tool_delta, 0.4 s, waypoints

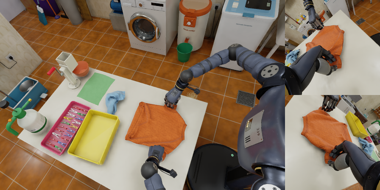R 85 970 517, 0 100 0, -78 0 -62, 13, tips 15 33 124, 21 61 125, 4 61 125, -13 62 122, -28 64 109. L -21 968 200, 0 100 0, -28 0 -96, 13, tips 15 -33 125, 21 -61 125, 4 -61 125, -13 -62 121, -28 -64 109. Base. Camera 1879, -10 84 53, 99 12 0

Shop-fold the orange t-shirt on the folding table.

R500500514500500500501t500500500i500500500m500500500r500500500 L501500514500500500501t500500500i500500500m500500500r500500500l500499500
